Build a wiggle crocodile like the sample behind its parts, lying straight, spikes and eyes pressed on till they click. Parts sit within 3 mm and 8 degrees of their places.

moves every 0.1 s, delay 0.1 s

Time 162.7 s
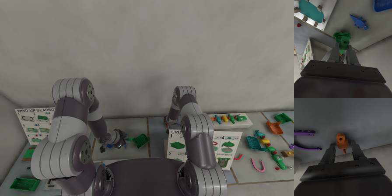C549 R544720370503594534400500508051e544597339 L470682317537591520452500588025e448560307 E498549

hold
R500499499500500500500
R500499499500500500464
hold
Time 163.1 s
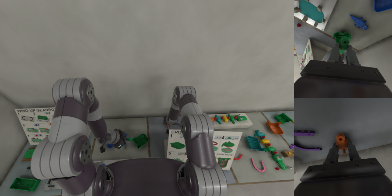C549 R544720370503594534400500508032e544597339 L470682317537591520452500588025e448560308 E498549

hold
R500495500
R500488500
R500476501
R500463501
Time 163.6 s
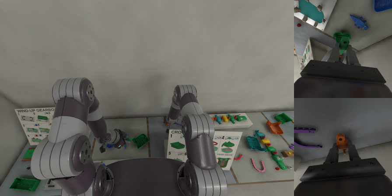C549 R544717370503594534400500508032e544595339 L470682317537591520452500588025e448560307 E498549

R500452502
R499446502501500500500
R499444503503499500500
R498443503505499499500
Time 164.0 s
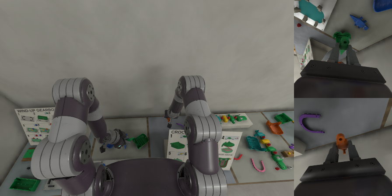C549 R543696372502593536400500507032e544577333 L470682317537591520452500588025e448560308 E498549

R497443502506498499500
R496442502508498499500
R495442501509497500500
R492443499510497500500
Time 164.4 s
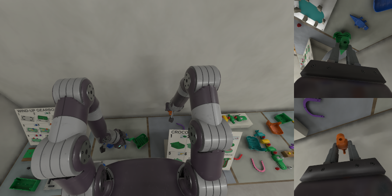C549 R542671373502589546400500505032e544558321 L470682317537591520452500588025e448560308 E498549

R490444497510497500500
R489447495510497499500
R490455494508498499500
R492468496506498500500
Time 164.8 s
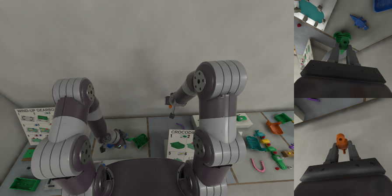C548 R538649372500581558400500500032e543543304 L470682317537591520452500588025e448560308 E498549

R496482498
R499492500
R500497500501500500500
R500499499
